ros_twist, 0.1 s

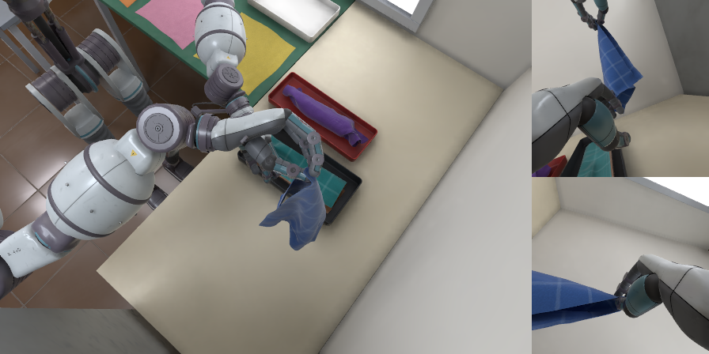R 699 56 457, 97 -8 -22, 15 93 33, 0, tips 20 53 151, 29 67 154, 5 67 152. L 558 99 135, 58 -34 -74, -78 5 -63, 45, tips 21 -25 153, 30 -90 155, 6 -91 155. Base. Camera 784 -165 1047, -21 27 -94, 78 63 0

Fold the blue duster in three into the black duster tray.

right_twist: {linear: {x: 0.000, y: 0.000, z: 0.000}, angular: {x: 0.00, y: 0.00, z: 0.00}}
right_gripper: {position: 0.000}
right_thumb: {thumb_x: 0.000, thumb_y: 0.000, thumb_z: 0.000}
right_index: {index_x: 0.000, index_y: 0.000, index_z: 0.000}
right_middle: {middle_x: 0.000, middle_y: 0.000, middle_z: 0.000}
left_twist: {linear: {x: 0.000, y: 0.000, z: 0.000}, angular: {x: 0.00, y: 0.00, z: 0.00}}
left_gripper: {position: 0.045}
left_thumb: {thumb_x: 0.000, thumb_y: 0.000, thumb_z: 0.000}
left_index: {index_x: 0.000, index_y: 0.000, index_z: 0.000}
left_middle: {middle_x: 0.000, middle_y: 0.000, middle_z: 0.000}
cmd_vel: {linear: {x: 0.000, y: 0.000}, angular: {z: 0.00}}
